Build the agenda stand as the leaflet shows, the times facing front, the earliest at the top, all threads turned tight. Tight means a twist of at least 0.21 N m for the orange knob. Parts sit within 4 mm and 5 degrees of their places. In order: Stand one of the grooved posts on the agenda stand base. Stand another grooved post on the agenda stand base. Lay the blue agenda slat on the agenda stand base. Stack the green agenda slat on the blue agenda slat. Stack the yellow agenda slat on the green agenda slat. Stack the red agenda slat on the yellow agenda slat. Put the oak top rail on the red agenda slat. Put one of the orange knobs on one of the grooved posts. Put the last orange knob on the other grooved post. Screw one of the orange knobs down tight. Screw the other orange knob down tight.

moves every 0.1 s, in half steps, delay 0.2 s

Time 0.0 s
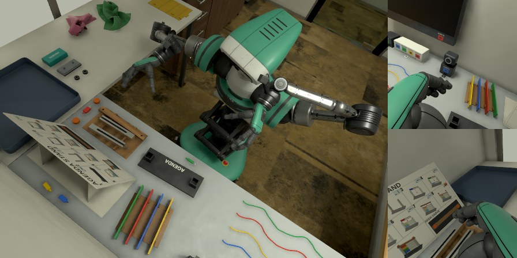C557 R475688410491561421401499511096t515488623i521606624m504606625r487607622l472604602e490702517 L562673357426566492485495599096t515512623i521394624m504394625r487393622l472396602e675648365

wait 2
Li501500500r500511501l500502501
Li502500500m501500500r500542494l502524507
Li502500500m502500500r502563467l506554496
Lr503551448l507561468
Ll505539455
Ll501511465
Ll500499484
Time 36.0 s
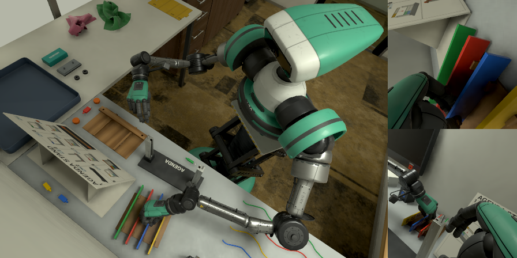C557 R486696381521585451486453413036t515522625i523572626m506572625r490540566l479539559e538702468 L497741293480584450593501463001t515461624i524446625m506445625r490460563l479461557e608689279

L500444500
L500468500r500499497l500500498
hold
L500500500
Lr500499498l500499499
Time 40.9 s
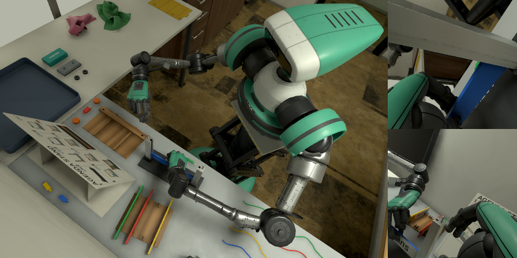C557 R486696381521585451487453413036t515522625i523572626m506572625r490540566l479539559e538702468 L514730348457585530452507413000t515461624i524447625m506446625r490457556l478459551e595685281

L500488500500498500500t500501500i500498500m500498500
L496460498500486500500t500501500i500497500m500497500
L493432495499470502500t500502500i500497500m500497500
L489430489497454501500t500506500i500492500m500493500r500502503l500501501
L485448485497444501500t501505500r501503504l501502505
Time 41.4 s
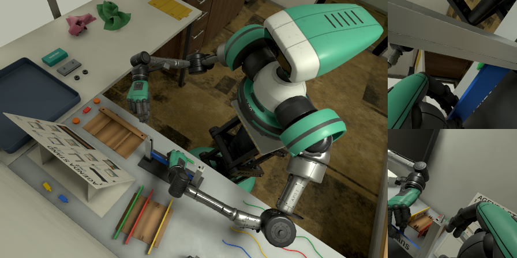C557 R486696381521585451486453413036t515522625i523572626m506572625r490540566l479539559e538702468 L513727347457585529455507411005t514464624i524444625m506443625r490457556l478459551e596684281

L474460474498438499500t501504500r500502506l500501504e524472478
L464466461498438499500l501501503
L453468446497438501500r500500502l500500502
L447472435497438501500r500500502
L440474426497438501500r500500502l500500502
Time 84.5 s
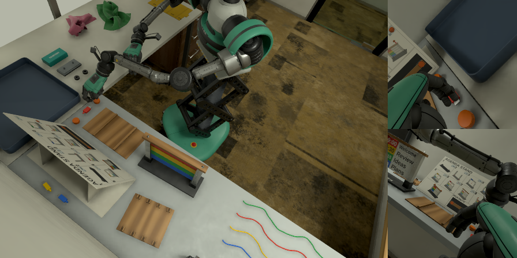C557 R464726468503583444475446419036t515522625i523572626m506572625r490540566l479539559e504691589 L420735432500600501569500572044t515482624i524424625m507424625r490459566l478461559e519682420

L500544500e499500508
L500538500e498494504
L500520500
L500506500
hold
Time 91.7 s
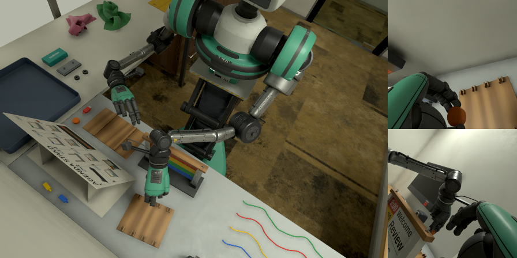C557 R476692373532568434529426439043t515518625i524576626m506576625r490540566l479539559e490693488 L497708309502600494503506600022t515475624i524438625m507438626r490457556l478458551e577677365

hold
hold
hold
R463520515511502505500
R425540530524504510500
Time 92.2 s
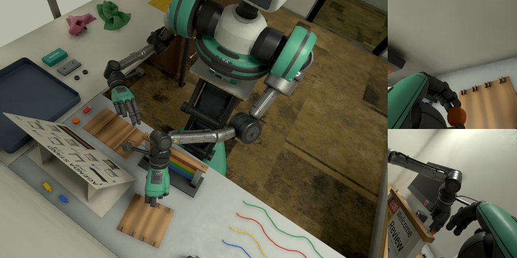C557 R476692372532568434529426439043t515518625i524576626m506576625r490540566l479539559e490693488 L498708309502600494503506600022t515475624i524438625m507438626r490457556l478458551e577677365

R402550538532506511500
R401548537532506511500 Lt502482496
R402548538532506511500
R405550537531506513500
R405550537531508513500
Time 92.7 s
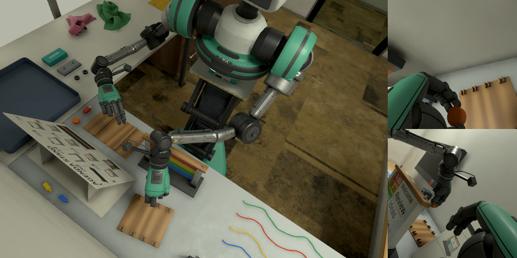C557 R459701379525581447531441425043t515518625i524576626m506576625r490540566l479539559e481688490 L498708309502600494503506600022t515475624i524438625m507438626r490457556l478458551e577677365

R405550537531508513500
R405550537531506513500
R405552537531506513500
R403552536530506512500
R406552535530506512500
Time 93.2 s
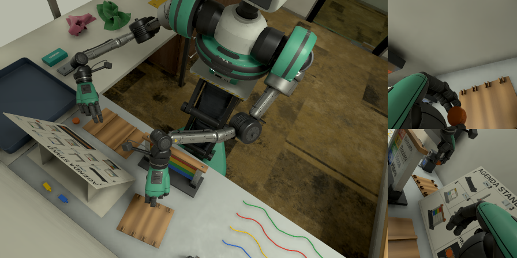C557 R434715389514594470532467411043t515518625i524576626m506576625r490540566l479539559e469680488 L498708309502600494503506600022t516475625i524437625m507438626r490457556l478458551e577677365

R408552534530506512500
R415554532530506512500
R434556523522504509500
R460556514513502505500
R482538506506502502500
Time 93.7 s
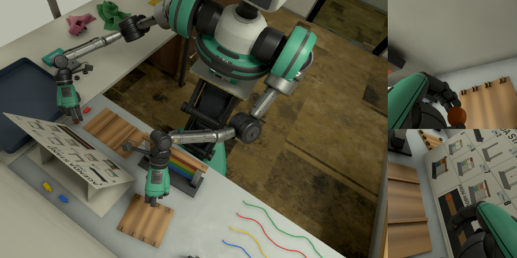C557 R410728399503600495529494405043t515518625i524576626m506576625r490540566l479539559e459673479 L498708309502600494503506600022t516475625i524437625m507438626r490457556l478458551e577677365

hold
R500500500501500503500
R502498501
hold
R500508500
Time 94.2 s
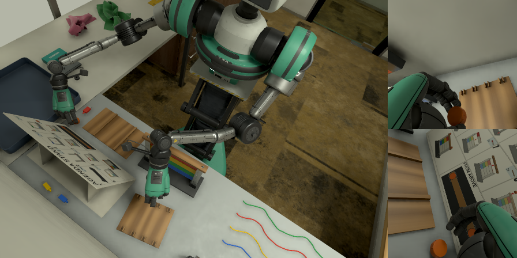C557 R404736402501600501528501404043t515518625i524576626m506576625r490540566l479539559e458673474 L498708309502600494503506600022t516475625i524437625m507438626r490457556l478458551e577677365

R500526500
R502540501
R502542501
R501530498
R501514498
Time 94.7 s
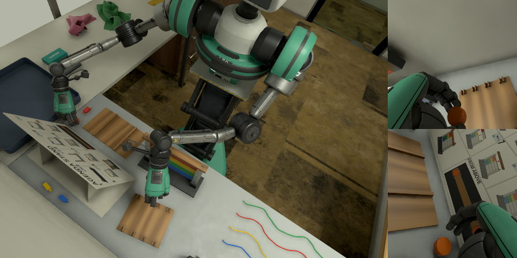C557 R404741402500600501528501404043t515518625i524576626m506576625r490540566l479539559e458675472 L498708309502600494503506600022t516475625i524437625m507438626r490457556l478458551e577677365

hold
hold
hold
Rt500507500i500494500m500495500
hold
Rt500507500i500493500m500495500
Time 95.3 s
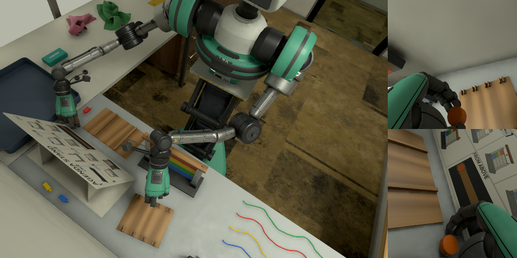C557 R404745402500600501528501404043t515518625i524576626m506576625r490540566l479539559e459676470 L498708309502600494503506600022t516475625i524437625m507438626r490457556l478458551e577677365

Rt500505500i500493500m500495500
Rt500505500i500493500m500495500
Rt500505500i500493500m500495500
Rt500501499i499498499m500495500
Rt500505498i499496498m500498499
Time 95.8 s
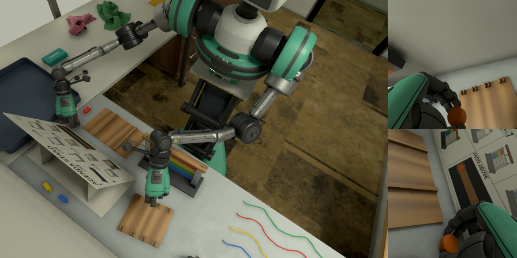C557 R404745402500600501528501404026t515526625i524566626m506568625r490540566l479539559e459676470 L498708309502600494503506600022t516475625i524437625m507438626r490457556l478458551e577677365

Rt501513496i499494498m500496498r500500498l500500498
Rt501520495i499491498m500494497r500500497l501500497
R505474498500496500500m500493497 L511492505500498500500e512502492
R518432492500488500500i498491497m500492497r500500497l501501497 L531480515502496501500e530504484
R540404482499472502500r500500497 L545472521502492501500e541512484
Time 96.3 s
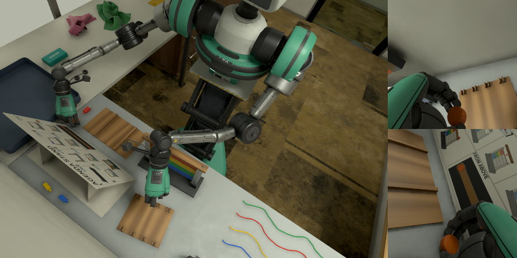C557 R404745402500600501528501404022t515528624i524564626m506567625r491540564l479539558e459676470 L498708309502600494503506600022t516475625i524437625m507438626r490457556l478458551e577677365

R567406469499452502500t502517495l500500498 L552468526502492501500e538516492
R587422458500438500500r499500497l500500498 L551470528502492501500e535518499
R593432452501430498500 L550468525502492501500e532514500
R596438451501428498500 L550470525504492502500
R600442450501426498500r500501498l500501498 L550470525504492500500
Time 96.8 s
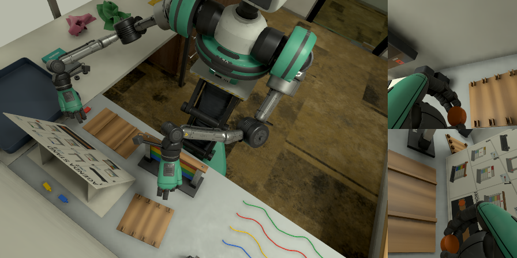C557 R416726396499600501555501417022t515529624i524564625m506567625r490540560l479540554e457672474 L508702314501600495498505600022t516475625i524437625m507438626r490457556l478458551e586680363

R601440449501426498500 L550468525503492499500
R600438450501426498500 L550466525502490501500
R601438449501428498500t503517495r500501499l500501499e490482429 L548466526502492501500e501532539
R601438449501428498500e481464430 L548466524502492501500e469552591
R600440452501428498500e478448426 L550470527504492500500t502482495i498508497e451552614
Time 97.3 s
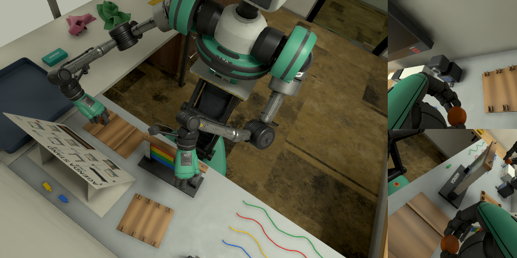C557 R441711384499600501594501465022t515529624i524564625m506567625r490541557l478541552e455671460 L520694321500600497491503600022t516475625i524437625m507438626r490457556l478458551e593683363

R597440453499428497500r500501499e483442420 L551472528503490499500e455534605
R598440451499428497500e493438411 L550474525503492499500e462520588
R601438449500428500500e503434402 L551474523503492499500e467512575
R600442450500428500500e515432400 L544484518503492499500e480508554
R598446451500430500500e527430398 L531502513501494498500
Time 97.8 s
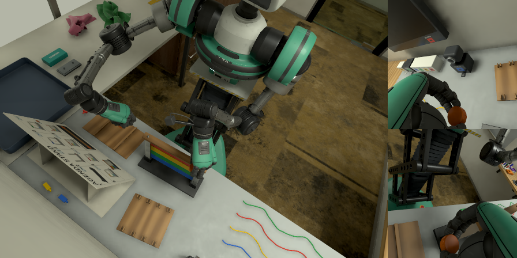C557 R466696372500600501596500527022t516528624i524564625m506566625r490542556l478542551e451658441 L532686327499600499484501599022t517475625i523437625m507438625r490457556l478458551e584693386

R581468460501440498500e531440413 L520516508
R560502470501458498500e529464440 L516520509500498500500e526512506
R533520483501476498500e520486467 L512516507500498500500e523510501
R513514495e509498489 L505508504
Re501498498
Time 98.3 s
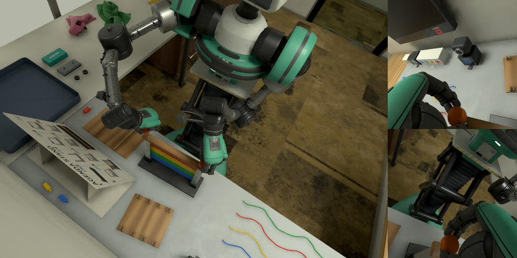C557 R488687361500600501568499573022t516528624i524564625m506566625r490542556l478542551e457644419 L540687331499600500480500598022t517475625i523437625m507438625r490457556l478458551e585696394

Lt499482495i499508498m499509496
hold
R500500500
R498508499499500502500 L502506501
R496514500e497496501 L502512501e513504495
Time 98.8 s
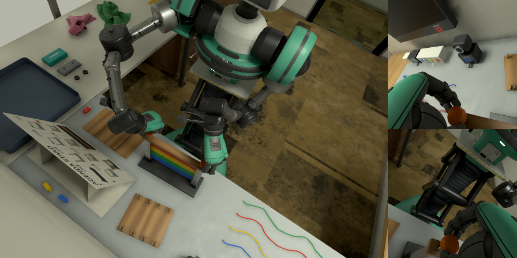C557 R489689360500600501565499576022t516528624i524564625m506566625r490542556l478542551e458643418 L541688331499600499479500598022t516475625i524437625m506438626r490457556l478458551e586696394

R497520501e497494501 L501516503e519506491
R498518499e497492501 L500516500e519504491
Le510502496
L500504500
hold
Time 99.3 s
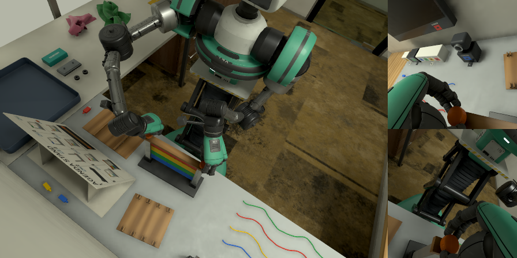C557 R489692360500600501565500576022t516528624i524564625m506566625r490542556l478542551e458642418 L541691331499600499479500598022t516475625i524437625m506438626r490457556l478458551e590697393

hold
R500502500
R500502500500510500500e495494507 L500498500500510500500e513502488
R502502501500528500500e485486515 L500498500500528500500e536504476
R502500501500556500500 L502500501500556500500
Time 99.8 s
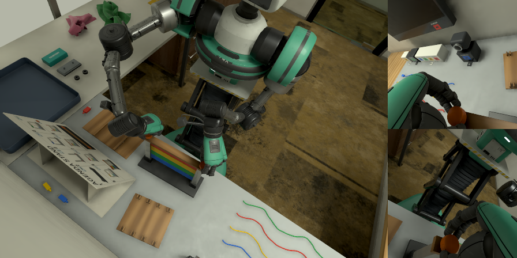C557 R489692360500600501565500576022t516528624i524564625m506566625r490542556l478542551e458642418 L541691331499600500479500598022t516475625i524437625m506438625r490457556l478458551e590697393

R501500498500586500500 L500500500500586500500e584506465
R500502500498606499500 L500500500500604500500e609496441
R500500500498614499500 L502500501500612500500
R502500501498614499500 L502500501502614501500e578484458
R500500500499614497500t501517495i499492498m499492497r499501500 L499500502502614501500
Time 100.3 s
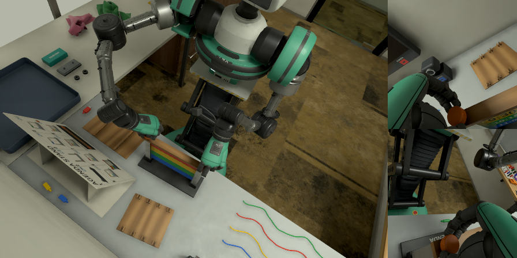C557 R489692360499600501598501522021t515528624i524564625m506566625r490542556l478542551e451641428 L541691332500600499542501591022t516475624i524437625m506438625r490457556l478458551e606698384

R500500500499612497500 L500500500502612501500
R500500500498612499500 L500500500501610503500
R500500500500606500500 L501500498501606503500e503472451
R500500500498598499500 L501500498501600503500
R500500500498594499500e496484524 L499500497502596501500e498456436
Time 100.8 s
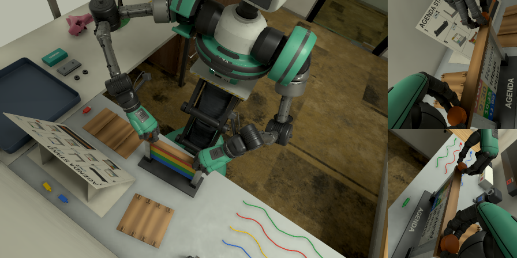C557 R489692360499600501573501431021t515529624i524563625m506566625r489543556l478542551e443640451 L541691332500600500599500516022t516475624i524437625m506438625r490457556l478458551e620693373

R501500503500594500500 L499500497500596500500t498482495e512434418
R500500500500596500500 L499500497500596500500e514416413
R501500498500602500500 L501500498500600500500e500408416
R499500497500608500500 L501500498502608501500e478402422
R499500497500614500500 L501500498502612501500e459402431
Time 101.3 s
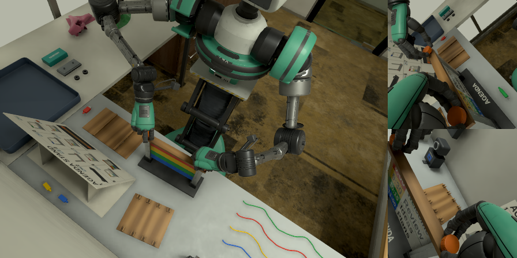C557 R489693360500600501498501400021t514529624i524563625m506566625r489543556l478542551e442638456 L540691332500600499578500437022t515474624i524437625m506438625r490457556l478458551e621679356

R498500499500614500500 L499500497501614498500e446400443
R500500500500614500500 L498500499501614498500e437402454
R502500501502614501500e546516393 L500500500500612500500e434404466
R502500501502588501500e538500418 L501500498500586500500e449430481
R502500501501544503500 L501500498500544500500
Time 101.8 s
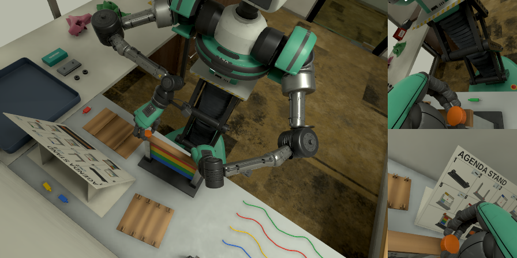C557 R489692360501600500416501445021t514529624i524563625m506567625r489543556l478542551e448643436 L540692333500600500492500400022t515474624i524437625m506438625r490457556l478458551e611655340

R500500500502512501500 L500500500
Rt503517495
hold
Rt502512497i499495499m500494498 Lt500488497i499506498m500507498
R500500500500494500500t500504499i500498499m500498499e497490503 L500500500500494500500t500496499i500502499m500502499e503492497
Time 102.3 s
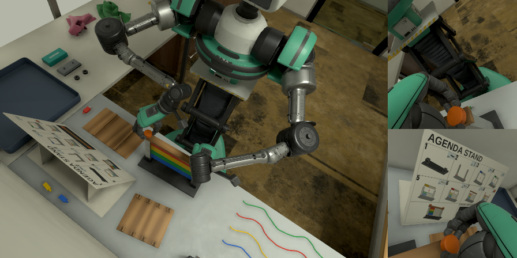C557 R489692360500600501404500472021t515529624i524563625m506566625r489543556l478542551e453643426 L541692332500600500464500407022t515474624i524437625m506438625r490457556l478458551e605646338

R500500500500488500500t500499500i500501500m500501500e493480506 L500500500500488500500t500501500i500499500m500499500e509486495
R499500502500482500500t500499500i500501500m500501500e489472511 L500500500500480500500t500501500i500498500m500499500e513482495
R499500502500474500500t500498500i500502500m500502500 L500500500500474500500t500501500i500498500m500498500e518482494
R500498500500460500500t499498500i500502500m500503500 L501498498500460500500t500502500i500497500m500498500e528484494
R500500500500442500500t499495500i500507500m500505500r500499502l500499501 L500500500500444500500t500505500i500493500m500492500r500501502l500501501
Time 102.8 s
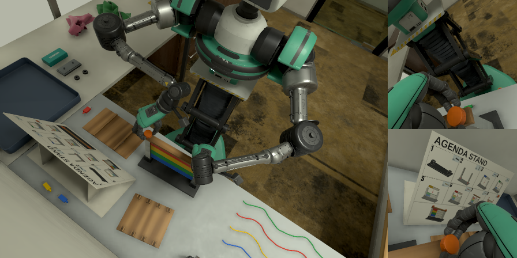C557 R489692360500600501407500463025t515526625i525565626m506568625r489543556l478542551e451640427 L541692332500600500473500404026t515477625i524435625m506436626r490457556l478458551e606644337

R500498500500416500500t500496500i499506500l500499504 L500498500500416500500t500504500r500502504l500502504
R499500502500394500500i499504500m501501500r500498506l500499503 L502498501500392500500t500501500l501502506
R499498502500382500500r500499504l501499505 L502498501499380502500t500498500r500501506l501501504
R501498503500380500500 L502500501499382502500
R500496500498390499500r500500502l500500503 L502498501499392502500r500500504l500500502e596488524
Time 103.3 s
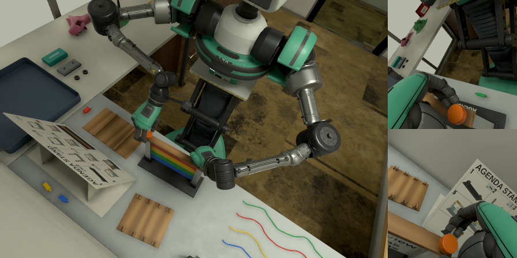C557 R489693360500600502451501413035t515522624i524572626m506572625r490541560l478540554e445636442 L540692332501600500540500408037t515480625i524428625m506428626r490459560l478460555e620644337

R498498499499400497500l500500502 L502498501499400502500r500500502
R496498498499406497500r500500502 L500500500499406502500r500500502
R497498497499408497500r500500502l501500501 L500500500501408503500r500500502l501500501
R499498497499408497500r500500502l501500501 L500500500501408503500l501500501
R500500500501406498500 L502500501500406500500e528482511
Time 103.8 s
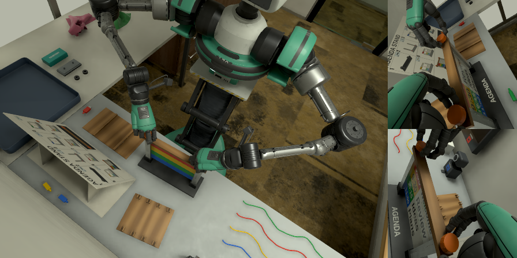C557 R489693360499600502539502408035t515522624i524572626m507572625r490541564l478540558e442634456 L541692333501600500597499475036t515478625i524428625m506428626r490459565l478460558e643641343

R500498500500406500500r500500501l500499501 L501498503500406500500l500501501
R501498498500404500500 L500498500500404500500
R501500498500396500500e521512418 L498500499500396500500
R501500498500388500500 L498500499499388502500
R501500498500382500500 L498498499499382502500e415524470
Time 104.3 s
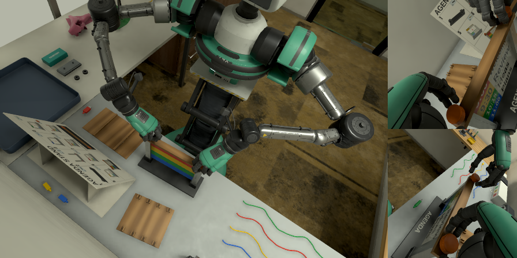C557 R489692360500600501594501466035t515522624i524572626m507572625r490541565l478539560e444637446 L541692333500600501585499553036t515478625i524428625m506428626r490459566l478461559e648639346

R501500498500378500500e547492396 L499498497500378500500
R500500500502378501500 L498498499499376497500
R500498500501392503500e548484420 L499500502499390497500e388522482
R500500500501434503500 L501500503499434497500
hold
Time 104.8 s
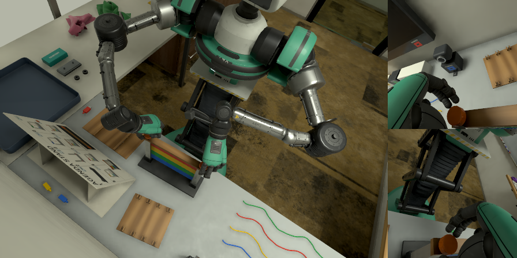C557 R490692360501600501578499563035t515522624i524572626m507572625r490541566l478539560e454637423 L540692333498600500498500600036t515478625i524428625m506428626r490459566l478461559e628646339

hold
L501500503501500498500
Rt500502500i500498500 Lt500498500i500501500m500502499
Rt500505500i500494500m500496500 Lt500494500i500505500m500506499
Rt500505500
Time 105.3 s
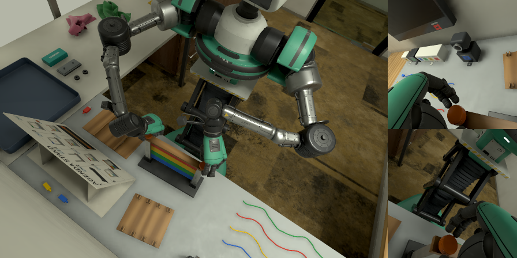C557 R489692360500600501564499576035t515522624i524572626m507572625r490541566l478539560e458636417 L541692333499600500479500598036t515478625i524428625m506428626r490459566l478461559e619647338

Rt500505500i500494500m500496500 Lt500495500i500505500m500505500
Rt500505500i500494500m500496500 L500498500t500495500i500505500m500504500
Rt500499500i500499500m500496501 Lt500500499i500505500m500499500
Rm500495500 Lt501494498i499502499m500501499
Rt500507498i499495498m500499499 Lt501487496i499504498m500504498r500500497l501499498
Rt501515497i499492498m500498498r500500498l501501498 Lt502484496i499505498m500506498
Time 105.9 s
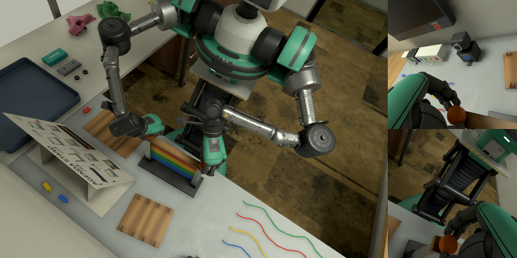C557 R489692360500600501565499576025t515526625i524565626m507566625r490541566l478539560e458636417 L541692333499600500480500598025t515474625i524434626m506434625r490459566l478461559e619647338

Rt501517496i499492498m499497498r500500497 Lt501488498r500500497l501499497
Ri499492498m499495498l501501497 Lr500500497
R500498500500532500500t502513497i499491498r500500497 L500498500500532500500t501489497l500500498
R500500500500578500500t502513497m500494498r500500497l501500498e465504555 L500500500500578500500t501488496r500500497l500500498
R499500502500610500500t503514497i498491498l500500498 L502500501500608500500t501487496i498507498l500500498
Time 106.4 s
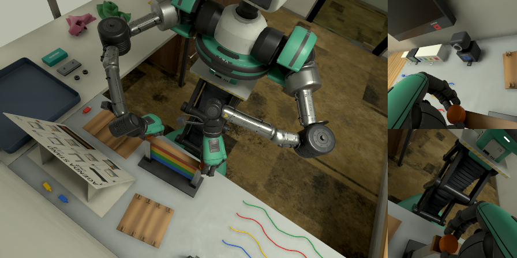C557 R489692360500600501565499576023t514528624i524565626m506566625r490541563l479540557e458636417 L541692333499600500480500598023t515472624i524434625m507434625r490459563l479460556e619647338

R501498503498618499500t503516495i498490497m500493497r500500497l500500498 L503498503500618500500t501486496m499506498r500499497l500499498
R501500503498618499500t503518495i498489497l500500498e453498604 L503500503500618500500t501484496i499508498m499507498l500499498
R499500502498616499500t503519495r500501497l500501498 L502500501500616500500t500484496r500499497l500499498
R499498502498610499500l500501498 L500500500502610501500l500499498e556466521
R499498502498602499500m500493498r500501498l500501498e480482580 L501500498502604501500r500499498
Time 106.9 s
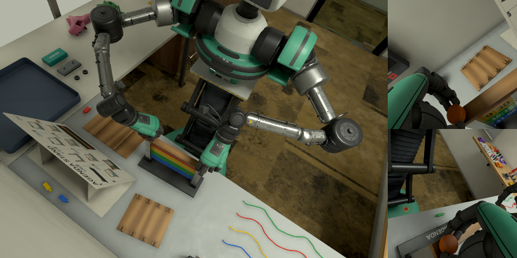C557 R489692360499600501600501502022t514527624i524564626m506565625r490541559l479540554e447637435 L541692333500600501560499580022t516471624i524434625m506435625r490459559l478459553e641641343

R500498500498596499500r500501498l500501498 L501498498501598503500
R500498500498592499500 L499498497501592503500
R500500500498590499500 L499500497501588503500
R501500503500590500500 L500500500502590501500
R501500503500592500500 L499498502500594500500
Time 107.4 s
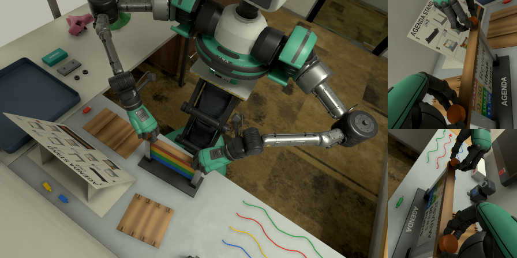C557 R489692360499600501565502424022t514528625i525564626m506566625r490542556l478542551e442633453 L541692333500600500600500505022t516471624i524434625m506434625r490458556l478458551e647636345

R500500500500596500500 L497498501500596500500
R499500497498604499500 L498500499500604500500t499485495r499499499
R499500497498612499500t504518495m500492497r500501500 L498500499500612500500e403508473
R500500500500618500500e518512408 L499500502500618500500
R500500500502620501500 L499500502500620500500e390488483
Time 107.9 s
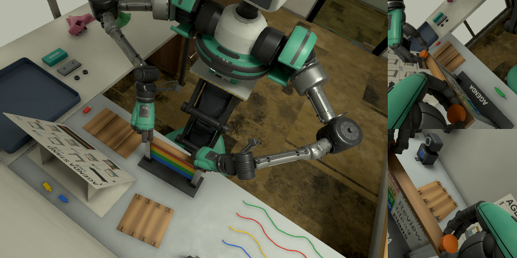C557 R489693360500600502489502401022t514528625i525564626m506566625r490542556l478542551e442633453 L541692333500600500572500430022t516471624i524434625m506434625r490457556l478458551e634640340

R500500500501622503500 L500498500499620497500
R502498501501616503500e548518392 L500498500499614497500e404482497
R501498503502578501500 L499500502499578497500
R501498503504534502500 L500498500
Ri497488496
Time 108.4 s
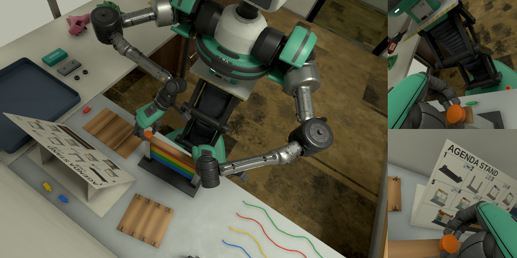C557 R489692360501600500409500458022t515528625i525564626m507566625r490543556l478542551e450637429 L540692333499600501478501402022t515471624i524434625m506434625r489457556l478458551e608638336

hold
hold
hold
R499498502500496500500t503515496i498490497m500494498 L500498500497496501500t499488497i499507499
R499498502500490500500t501506499i499496499m500498499 L500498500497490501500t499496499i499503499m500502499
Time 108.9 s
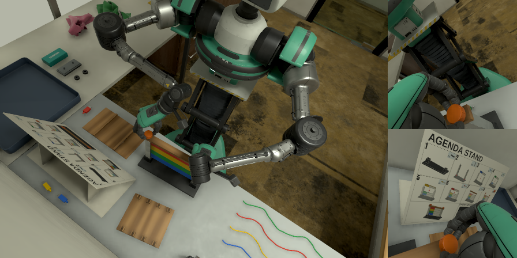C557 R489692360500600501404500472022t515528625i524564626m507566625r490543556l478542551e452638425 L541692333500600501464501407022t515471624i524434625m506434625r489457556l478458551e605638336

R500498500500482500500t500499500i500501500m500501500 L502498501500482500500t500501500i500499500m500499500
R500500500500474500500i500501500 L502498501500474500500i500498500
R500500500500462500500t499499500i500501500m500502500e483486530 L499500502500462500500t501501500i500498500m500498500
R499500502500446500500t499498500i500502500m500503500 L500500500500446500500t501501500i500498500m500498500
R499498502500418500500t499495500i500506500m500505500r500500501l500500501 L502500501500418500500t501504500i500496500m500496500
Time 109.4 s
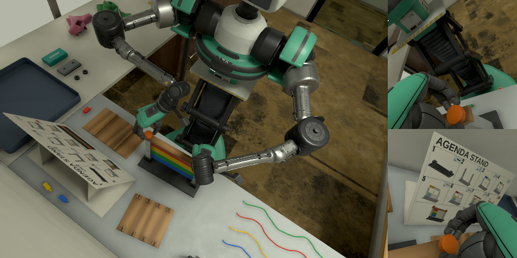C557 R489692360500600501408500461026t516526625i524566626m507567625r490543556l478542551e451637428 L541692332500600500475500403026t514473624i524433625m506433625r489457556l478458551e608638336

R499500502500394500500i500506499m500505500r500498504l501498504e464482598 L502500501499394502500m500497500e597502507
R499498502500382500500t500497499i500504499m500502500r500499503l500499503 L502500501499382502500i500499500r500501501l500500501
R501498503501382498500t500500499r500498506l501498505 L502498501499382502500m500499500r500502504l501502503
R500498500499392497500l500500503e488482571 L502498501501392503500t500501500i499500500l501503504e596486524
R498498499497402497500i500499500r500500504l500500503 L502498501501402503500r500501507l500501504
